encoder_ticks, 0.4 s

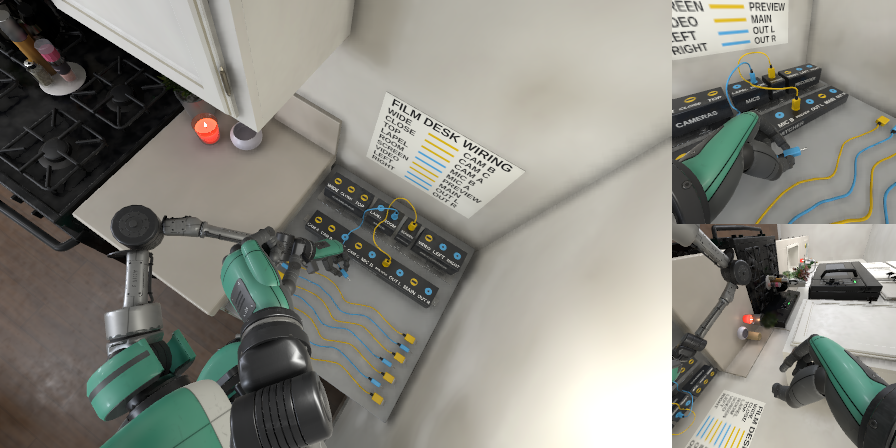R joints 151 -3 -50 45 102 -87 -52, 407 135 583, 70 24 -67, -32 95 1, 10, tips 15 29 125, 15 65 125, 6 44 74, -10 40 66, -21 39 60. L joints 123 62 -119 112 76 -27 73, 579 128 50, 5 -59 -81, -100 -1 -5, 1, tips 15 -36 124, 16 -57 125, 7 -45 62, -10 -44 56, -22 -42 51. Torso joints 172. Base. Camera 355 17 1028, 29 22 -93, 77 -63 8
3762,2016,1479,2564,3211,1060,1451,10,15,29,125,15,65,125,6,44,74,-10,40,66,-21,39,60,3450,2757,697,3325,2908,1742,2876,1,15,-36,124,16,-57,125,7,-45,62,-10,-44,56,-22,-42,51,172,0,0,2048

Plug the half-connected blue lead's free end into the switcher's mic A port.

3774,2009,1482,2545,3212,1056,1444,10,15,29,125,14,64,125,6,44,73,-10,40,66,-21,39,60,3546,2721,679,3341,2861,1647,2800,0,17,-50,120,18,-44,121,7,-45,62,-10,-44,56,-21,-42,51,169,0,0,2048
